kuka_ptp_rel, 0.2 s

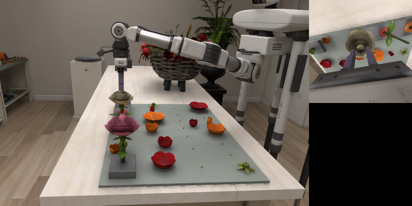R joints -29 107 89 50 -103 -102 -12, 897 38 1113, 0 0 -100, -16 -99 0, 31. Torso joints 669. Base. Camera 1053 999 1381, -29 -90 -33, -96 29 4

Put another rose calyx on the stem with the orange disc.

PTP_REL {A1 -3.75, A2 0.60, A3 -1.53, A4 4.08, A5 -0.53, A6 -0.64, A7 -0.19}
